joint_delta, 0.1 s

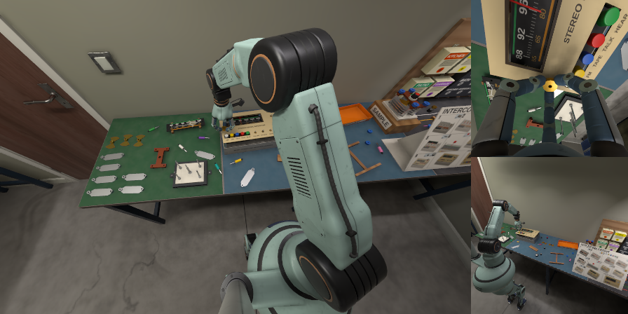R joints -22 41 83 -2 52 -148, 536 215 130, -1 0 -100, -99 15 1, 18, tips 0 -15 145, 15 9 145, -16 9 146. Torso joints 318. Base. Head -5 60. Camera 35 204 713, 50 -4 -87, -9 -100 0

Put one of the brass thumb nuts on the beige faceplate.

R500499502498502782485t499508496i486493493m516493491 B500500500 E499499
